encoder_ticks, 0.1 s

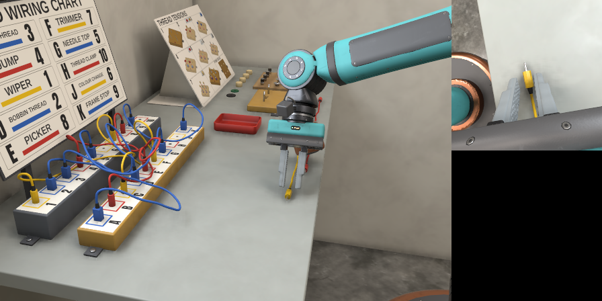R joints 9 -14 126 30 77 69, 476 47 29, -3 50 -87, 100 5 0, 21. Base. Camera 359 843 455, 28 -87 -41, -95 -31 0
2147,1888,3483,2391,2921,2831,21,0,0,2048

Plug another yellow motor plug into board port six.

2142,1892,3498,2395,2902,2825,21,0,0,2048
